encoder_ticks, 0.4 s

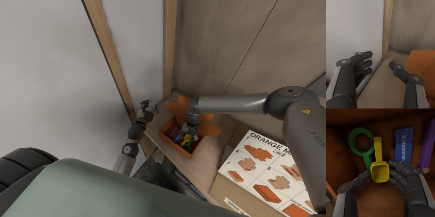R joints 90 10 -122 90 -61 -1 109, 485 -58 32, 0 -6 -100, 48 88 -6, 35, tips 0 -27 144, 23 25 147, 0 25 147, -23 25 147. L joints -21 -3 -4 126 4 -26 81, 556 216 197, 98 1 -19, 0 -100 -6, 39, tips 0 29 145, 23 -28 147, 0 -28 147, -23 -28 147. Torso joints 921. Base. Camera 125 21 719, 62 17 -76, 26 -97 0
3068,2157,657,3071,1350,2039,3286,35,0,-27,144,23,25,147,0,25,147,-23,25,147,1805,2015,2007,3487,2096,1755,2975,39,0,29,145,23,-28,147,0,-28,147,-23,-28,147,921,0,0,2048

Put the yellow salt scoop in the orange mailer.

3064,2160,655,3072,1357,2033,3284,34,0,-28,145,23,25,147,0,26,147,-23,26,147,1807,2014,2007,3487,2096,1752,2974,39,0,29,145,23,-28,146,0,-28,147,-23,-28,147,920,0,0,2048
